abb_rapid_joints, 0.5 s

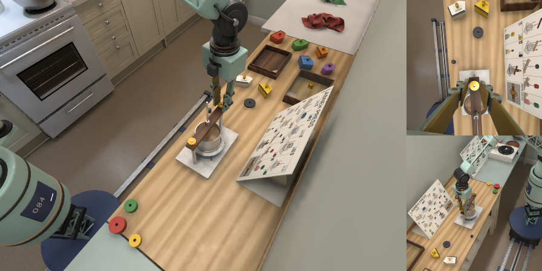R joints -26 43 89 0 48 157, 804 373 1009, 0 0 -100, 75 -67 0, 36. Torso joints 161. Base. Camera 789 -196 1626, -6 55 -83, 100 6 -3
MoveAbsJ [-25.7,43.5,88.6,0.2,47.9,157.3], vmax, fine, tool0;
g_MoveTo 36.0;
Set_torso [160.6];
Set_base [0.0,0.0,0.0];

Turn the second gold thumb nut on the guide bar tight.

MoveAbsJ [-25.7,43.5,88.6,0.2,47.9,138.0], vmax, fine, tool0;
g_MoveTo 37.2;
Set_base [0.0,0.1,0.0];
